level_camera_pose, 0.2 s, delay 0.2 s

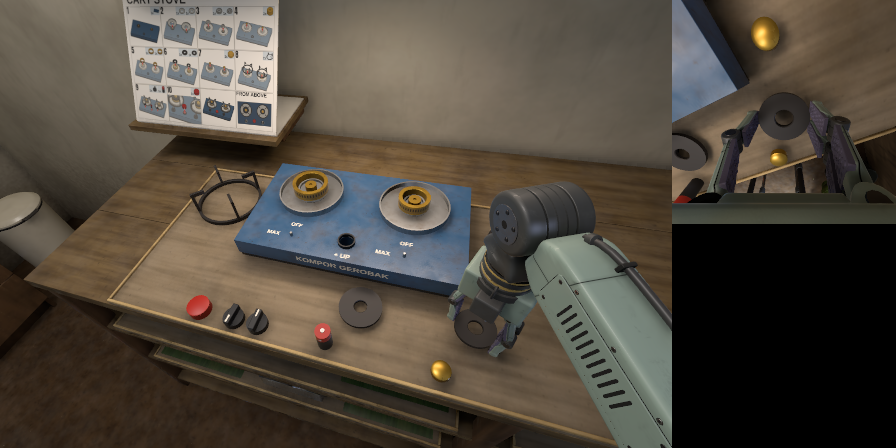R 184 499 223, 0 100 0, 75 0 -66, 63. Base. Camera 554, -6 74 67, 100 8 0
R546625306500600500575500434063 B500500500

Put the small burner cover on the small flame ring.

R543609319500600500575500434053
